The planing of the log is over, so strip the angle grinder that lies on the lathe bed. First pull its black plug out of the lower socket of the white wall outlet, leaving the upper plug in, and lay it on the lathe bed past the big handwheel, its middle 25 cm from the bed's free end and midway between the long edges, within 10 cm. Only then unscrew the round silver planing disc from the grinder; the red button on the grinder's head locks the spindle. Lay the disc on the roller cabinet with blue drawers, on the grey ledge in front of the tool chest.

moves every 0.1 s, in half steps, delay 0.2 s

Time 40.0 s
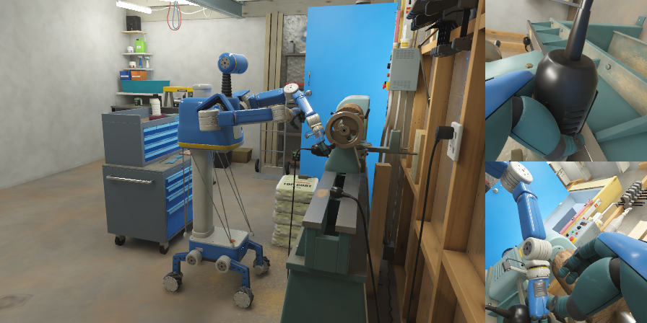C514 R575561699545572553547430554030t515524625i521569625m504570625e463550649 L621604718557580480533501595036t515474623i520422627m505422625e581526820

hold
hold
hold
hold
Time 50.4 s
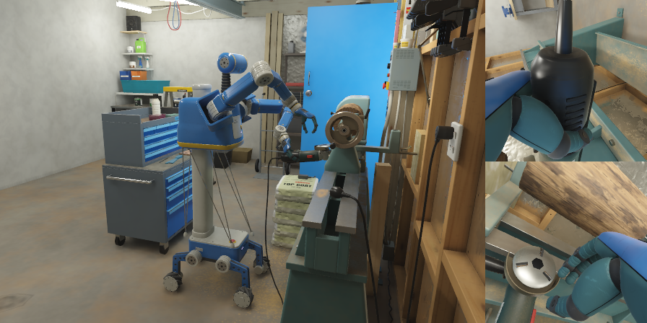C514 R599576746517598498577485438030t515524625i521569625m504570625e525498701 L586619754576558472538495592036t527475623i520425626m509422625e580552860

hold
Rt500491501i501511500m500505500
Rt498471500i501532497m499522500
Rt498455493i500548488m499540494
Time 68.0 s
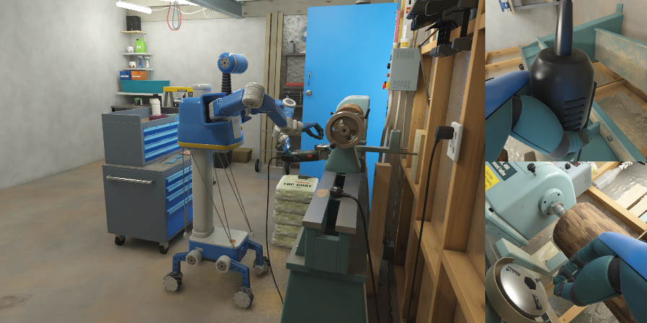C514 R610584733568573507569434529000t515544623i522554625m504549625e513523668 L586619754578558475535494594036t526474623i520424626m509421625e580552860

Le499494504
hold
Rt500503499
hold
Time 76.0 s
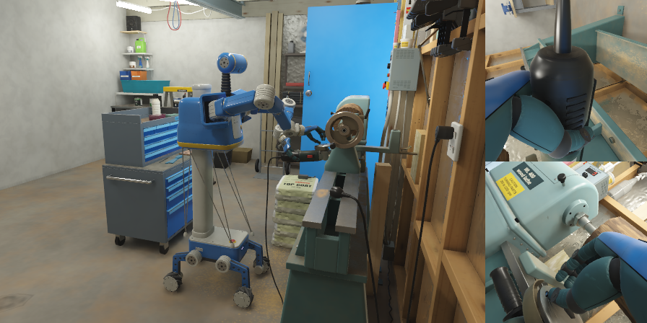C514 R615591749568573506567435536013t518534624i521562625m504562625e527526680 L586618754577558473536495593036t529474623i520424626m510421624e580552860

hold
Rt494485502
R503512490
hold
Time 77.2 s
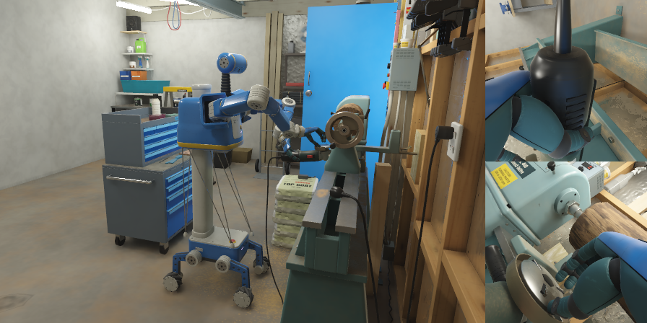C514 R616591735567574506568436536025t512522626i521562625m504562625e520526672 L586619754577558474536494593036t529474623i520424626m510421624e580552860

R532494486t502508499
R521496495t503507499
Rt502506499
Rt503506499
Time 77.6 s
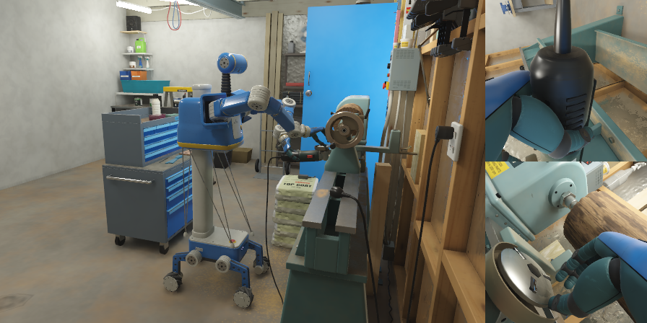C514 R621591733567574505568436536019t513528625i521562625m504562625e521527673 L586618754577558474536494593036t529474623i520424626m510421624e580552860

R500498502t503507499
R500496502t504507499
R500492502
R499486504t504500499i500506500m500506500
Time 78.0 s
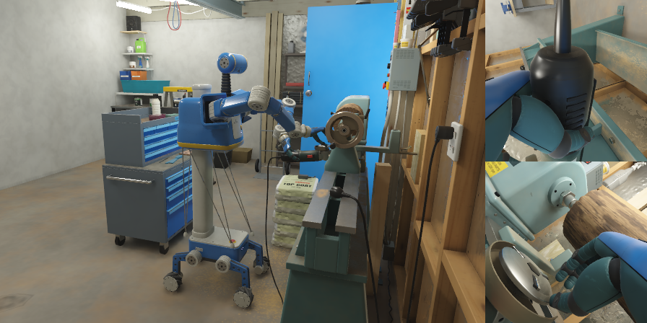C514 R621590732567574505568436536016t513531625i521562625m504562625e521527673 L586618754577558473536495593036t530474623i520424626m510421624e580552860

R499480506498496502500t505497498
R499476510493494505500i500504500
R501480510489488509500t504490499i500508500m500508500
R502486512484484512500t501492500i500506500m500506500
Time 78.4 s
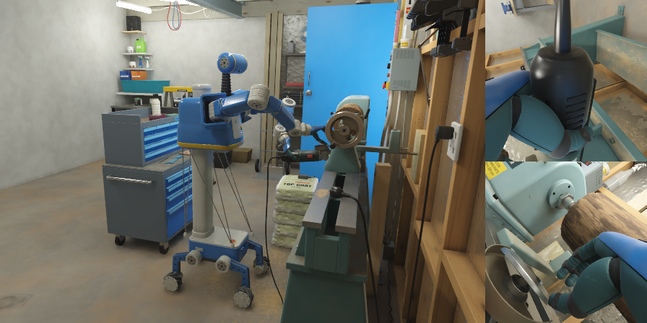C514 R621587733566575505568437538024t517529623i521567625m504567625e520524673 L586618754577558473536495593036t530474623i520424626m510421624e580552860

R504492513480480515500t498486501i500512500m500512500
R506494515475478517500t497493501i500506500m500506500
R506496515475476519500t498487501i500513500m500513500
R506496517475476519500t499496500i500504500m500504500
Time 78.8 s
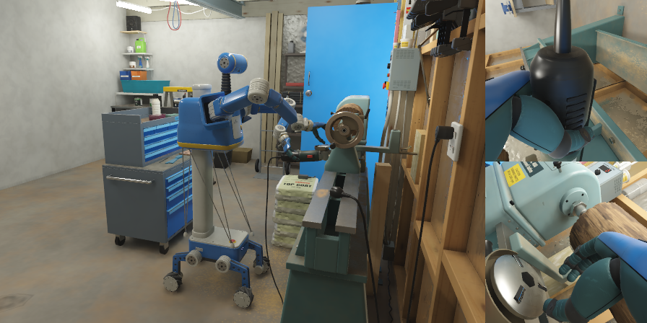C514 R621586736559581503567449554047t516516624i521578625m504578625e521516678 L586618754577558473536495593036t529474623i520424626m510421624e580552860

R506498515475478519500t499486500i500514500m500514500
R506500515475478519500t500496500i500504500m500504500
R508502515475476517500t500486500i500513500m500513500
R508504515475476517500t500494500i500505500m500505500
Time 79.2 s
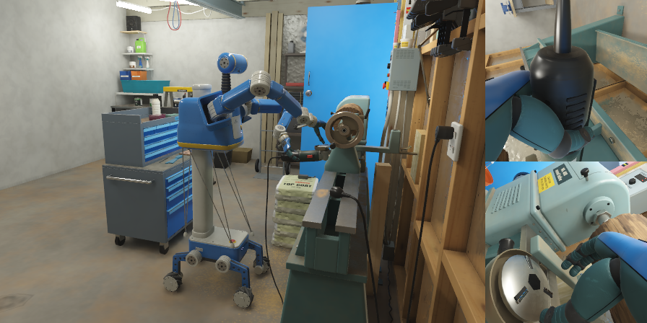C514 R622586739548588497562468571071t515504625i521590626m504590625e523508687 L586618754577558473536495593036t529474623i520424626m510421624e580552860

R506506515475478517500t500485498i500513498m500516499
R506510513475478519500t500493500i500506500m501507500
R506510515475478519500t500487496i500514496m501514497
R508510515477478517500t500491496i500509496m500509497e527508542
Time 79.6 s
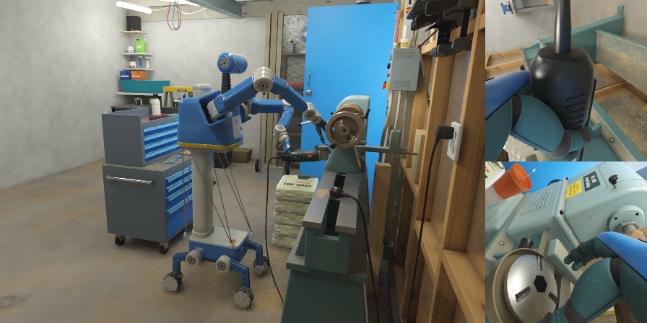C514 R622587741539592489553487584096t515491624i521603625m504603625e528505696 L586618754577558474536495593036t529474623i520424626m510421624e580552860

R506506513480480513500
R505506509484484512500
R503504505489490507500
R502502502495496503500
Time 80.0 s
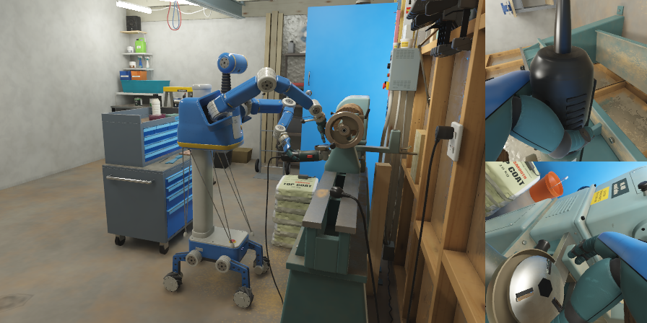C514 R623589744531593481541505591096t515482620i522611621m504612622e532506704 L586618754577558473536495593036t529474623i520424626m510421624e580552860

hold
hold
R500498498500500500500
hold
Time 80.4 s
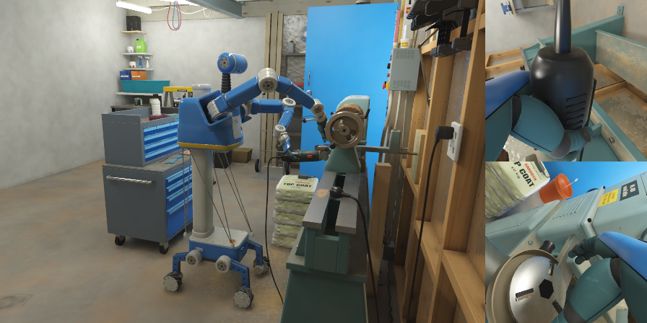C514 R623589744530593480539507592096t515482620i522612621m504612622e533506705 L586618754577558473536495593036t529474623i520424626m510421624e580552860

R503500496t500502500i500499500m500499500
R507506495500500498500t500507502i499496501m500497500
R509512491501500496500t500502501i499500500m500499500
R512518487501502494500t500503502i500499501m500498501
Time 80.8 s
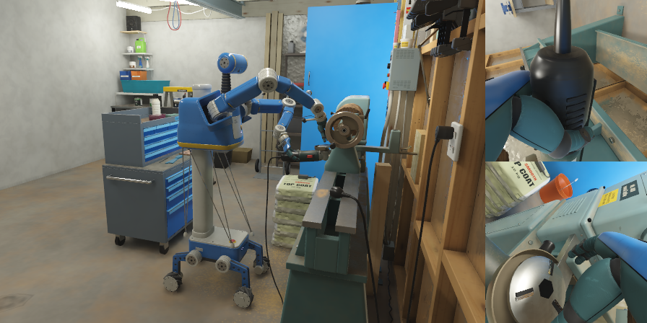C514 R624589744531593480539507592096t515484620i521610621m504611622e533506705 L586618754577558473536495593036t529474623i520424626m510421624e580552860

R512522487501502494500t500507502i500495502m500497501
R512526489t500513503i500491503m500495501
R509524491500500498500t500498499i500501499m500501500
R507520495500500498500t500499500i500501500m500500501
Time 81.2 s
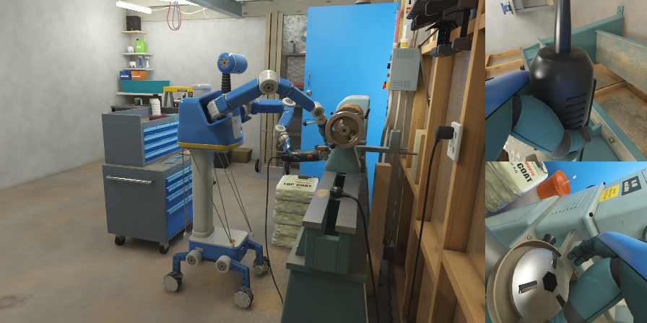C514 R626593742533592480540506591096t515493623i521605623m504608623e534509704 L586618754577558473536495593036t529474623i520424626m510421624e580552860

R505512497t500492499i500503500m500501501
R502506498
R500504498i500501500
hold
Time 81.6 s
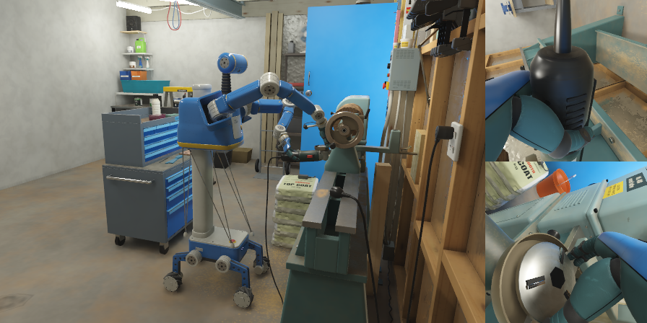C514 R627596741534592480540505591096t515486622i521608623m504608624e535512703 L586618754577558473536495593036t529474623i520424626m510421624e580552860

R500500498t500506502i500496502m500495501
hold
Ri500496502m500496501
Rt500505501i500496501m500494500
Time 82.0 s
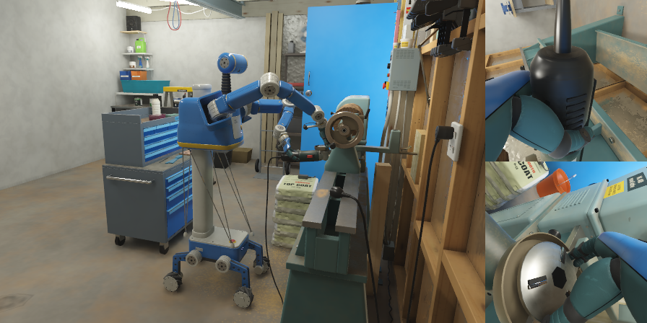C514 R627597741534592480540505591096t515490624i521605624m504605625e535512703 L586618754577558473536495593036t529474623i520424626m510421624e580552860

Rt500506501i500501500
Rt500501500m500495500
Rt500499500m500495500
Ri500501499m500495500
